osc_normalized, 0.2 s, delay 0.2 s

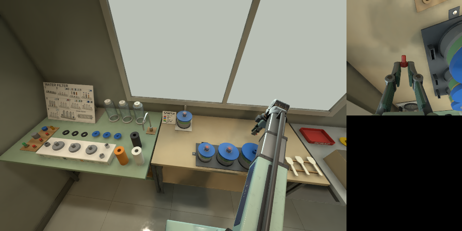R 694 -274 114, 8 15 -99, -95 31 -3, 14. Base. Camera 38 181 801, 73 9 -67, 13 -99 0

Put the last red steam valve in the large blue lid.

[-0.173, 0.043, 0.070, 0.280, -0.127, -0.065, 0.82, 0.000, 0.000, 0.000]
